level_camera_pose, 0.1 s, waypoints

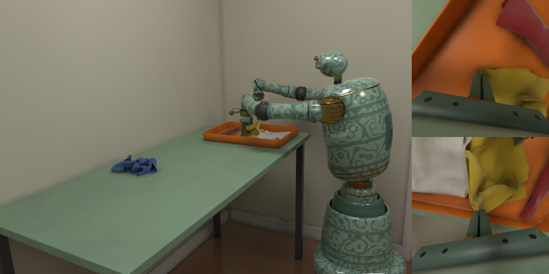R 309 453 2234, 1 100 1, -99 1 11, 2. L 192 523 2087, -14 99 1, 2 0 100, 2. Base. Camera 548, -1 24 97, 100 5 0
R577613808501600501401501511002 L548631772486599501502500600002 B500500500

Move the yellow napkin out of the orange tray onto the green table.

R577613808501600501401501510004 L548633772487599500502501600000
